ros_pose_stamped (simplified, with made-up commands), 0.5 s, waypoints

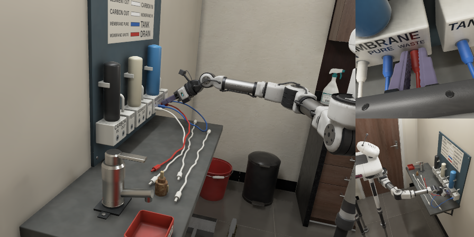R 867 -442 112, 84 -3 -55, -4 -100 -1, 13. Camera 569 838 466, 17 -93 -31, -98 -20 7
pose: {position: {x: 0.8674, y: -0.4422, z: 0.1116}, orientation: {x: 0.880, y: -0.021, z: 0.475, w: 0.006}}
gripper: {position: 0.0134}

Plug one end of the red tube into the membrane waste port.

pose: {position: {x: 0.8633, y: -0.4407, z: 0.1111}, orientation: {x: 0.881, y: -0.020, z: 0.472, w: 0.002}}
gripper: {position: 0.0244}
